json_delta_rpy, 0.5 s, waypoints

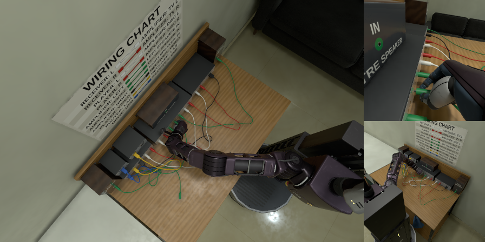R 163 -671 43, -11 -52 -85, -98 21 0, 0, tips 6 35 102, 13 51 106, 5 38 53, -9 36 47, -18 35 43. Base. Camera 369 -467 1240, -19 -15 -97, -61 79 0

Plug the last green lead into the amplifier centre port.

{"arm": {"position": {"x": 1.9, "y": -6.1, "z": -0.9}, "rotation": {"roll": 0.0, "pitch": -0.4, "yaw": 1.6}, "thumb": {"thumb_x": 8.4, "thumb_y": 18.7, "thumb_z": -8.6}, "index": {"index_x": 5.6, "index_y": -26.8, "index_z": -13.1}, "middle": {"middle_x": -0.2, "middle_y": 0.0, "middle_z": 1.5}, "ring": {"ring_x": -0.3, "ring_y": -0.5, "ring_z": 0.5}, "little": {"little_x": 0.3, "little_y": 0.0, "little_z": -0.1}}, "base": {"forward": 0.3, "left": -0.1, "turn_left": 0.0}}
